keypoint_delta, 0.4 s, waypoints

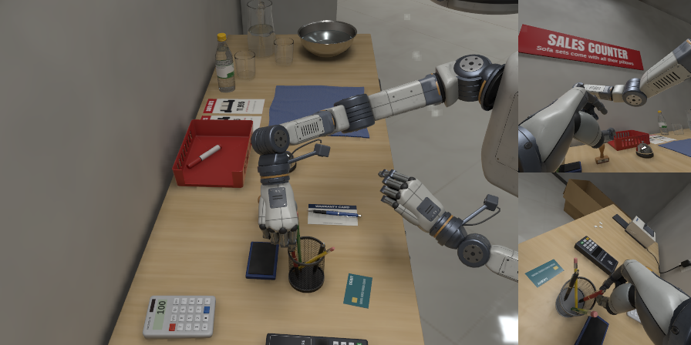R 25 753 697, 8 100 1, 2 1 -100, 0, tips 15 36 124, 16 56 126, 6 44 65, -10 42 58, -21 40 53. L 245 693 812, -49 26 83, 52 85 4, 17, tips 15 -24 124, 15 -70 125, 7 -43 74, -10 -40 66, -22 -39 60. Camera 888, -3 63 78, 100 5 0

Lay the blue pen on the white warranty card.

R498503499501500505501500496t501506499i501494498m500500500r500500500l501499500 L500500500498496500503504500t500500500i500500500m500500500r500500499l500500499
